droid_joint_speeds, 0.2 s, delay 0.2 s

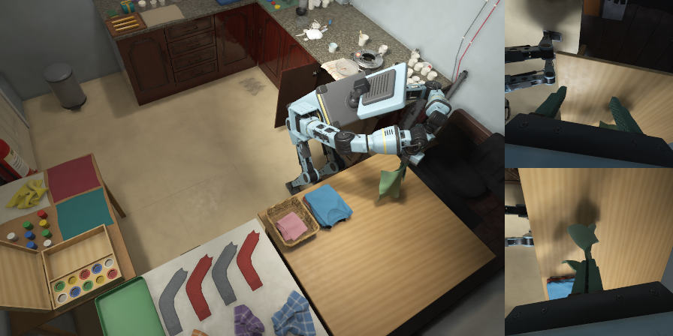R joints 151 3 -81 53 103 -108 128, 584 -15 1082, 9 3 -100, 96 28 10, 3. L joints 134 73 -84 121 113 -86 -40, 430 283 908, 0 -34 -94, 100 0 0, 79. Torso joints 278. Base. Camera 1038 -1097 2361, -49 27 -83, 45 89 3

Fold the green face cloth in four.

[0.06, 0.22, 0.00, 0.55, 0.30, -0.02, -0.16, 1.00, 0.00, 0.00, 0.00, 0.00, 0.00, 0.00, 0.00, 0.28, -0.002, 0.000, 0.000, 0.00]
